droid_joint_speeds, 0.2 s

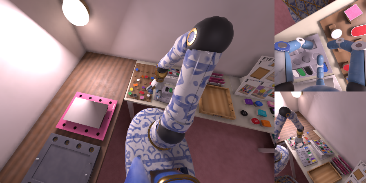R joints 22 26 17 130 -8 37 -14, 350 -23 38, -21 6 -98, 94 28 -18, 37, tips 0 -26 132, 23 13 132, -23 13 133. Torso joints 474. Base. Camera 5 145 720, 49 -4 -87, -9 -100 0

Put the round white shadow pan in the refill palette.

[-0.25, 0.18, 0.16, -0.23, 0.09, 0.26, 0.70, 0.74, 0.000, 0.000, 0.000, 0.000, 0.000, 0.000, 0.000, 0.000, 0.000, 0.000, 0.000, 0.000, 0.00]
